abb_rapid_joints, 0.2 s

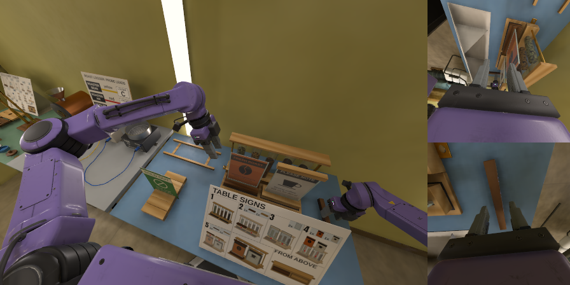R joints 87 82 66 101 63 77 0, 422 -447 799, -3 0 -100, -2 -100 0, 45. L joints 102 47 92 109 -37 -95 -7, 451 76 1079, -5 -38 -92, 99 -14 0, 40. Torso joints 759. Base. Camera 128 16 1475, 67 14 -73, 20 -98 0
T_ROB_R: MoveAbsJ [86.7,81.7,66.3,101.5,62.9,76.9,0.3], vmax, fine, tool0;
T_ROB_R: g_MoveTo 45.4;
T_ROB_L: MoveAbsJ [102.0,46.7,92.1,108.6,-37.1,-94.6,-7.0], vmax, fine, tool0;
T_ROB_L: g_MoveTo 40.0;
Set_torso [759.1];
Set_base [0.0,0.0,0.0];

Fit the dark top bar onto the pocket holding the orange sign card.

T_ROB_R: MoveAbsJ [86.5,81.6,66.2,101.4,62.9,76.3,0.5], vmax, fine, tool0;
Set_base [-0.1,0.0,0.0];
